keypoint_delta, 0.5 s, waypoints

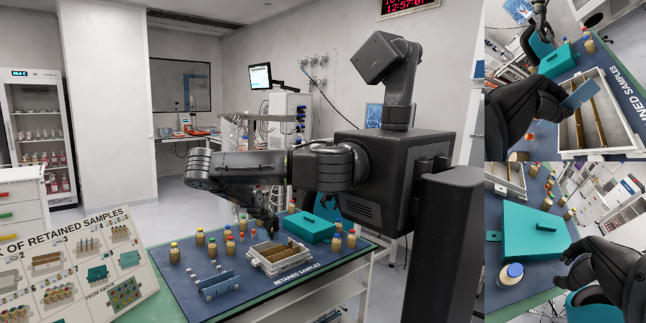R 424 502 1247, -1 100 0, -98 -1 22, 29, tips 13 18 104, 20 60 106, 5 60 105, -8 34 56, -18 33 50. L 118 506 960, 9 100 -4, -62 2 -78, 0, tips 13 -32 104, 20 -45 105, 5 -45 105, -8 -35 51, -18 -34 46. Base. Camera 1515, 0 22 98, 100 -1 0

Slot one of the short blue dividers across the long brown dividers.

R501500500503500500495500502t500499500i500500500m500500500r500500500l500500500 L561516537501500499509499489t500497499i500502499m500501499r500500500l500500500 B500500500
